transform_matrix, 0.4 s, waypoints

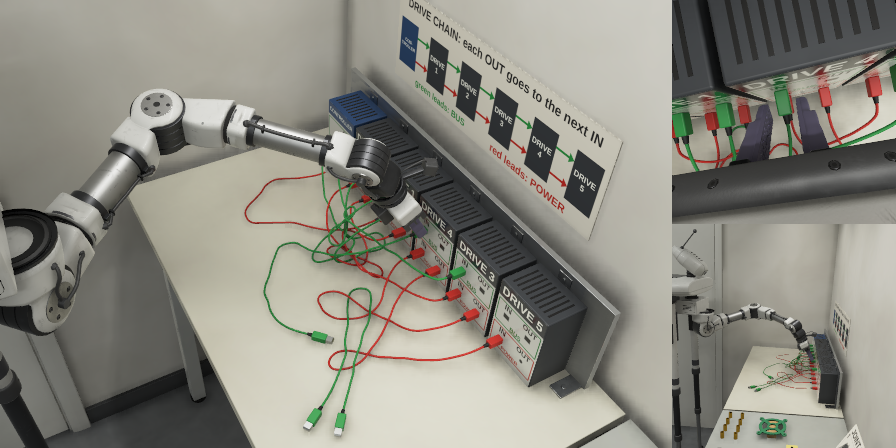R 915 19 125, 51 2 -86, 5 -100 0, 27. Base. Camera 337 -820 1053, 32 66 -68, 90 -43 1
matrix: 0.861 0.046 0.506 0.915 0.040 -0.999 0.022 0.019 0.506 0.002 -0.862 0.125; gripper: 0.027
base: 0.000 0.000 0.000

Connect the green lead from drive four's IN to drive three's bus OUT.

matrix: 0.853 -0.134 0.504 0.842 -0.115 -0.991 -0.069 0.004 0.508 0.001 -0.861 0.126; gripper: 0.044
